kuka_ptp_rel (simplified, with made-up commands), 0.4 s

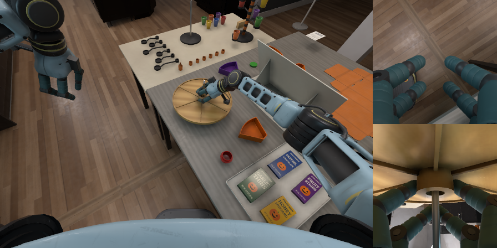R joints 60 19 -70 45 97 -42 -139, 669 -71 90, 37 58 -72, -83 56 2, 32, tips 19 -23 130, 19 24 131, -19 4 131, -19 -5 130. L joints 101 62 -88 110 84 -114 -140, 449 336 340, 2 34 -94, 100 -8 0, 21, tips 19 19 131, 19 -19 131, -19 -19 131, -19 19 131. Torso joints 742. Base. Head 0 57. Camera 126 1 658, 54 0 -84, 0 -100 0

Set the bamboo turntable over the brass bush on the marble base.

R: PTP_REL {A1 -0.76, A2 -1.28, A3 0.74, A4 -2.46, A5 0.56, A6 0.27, A7 -2.30}
R: GRIP(16.9)
L: GRIP(21.7)
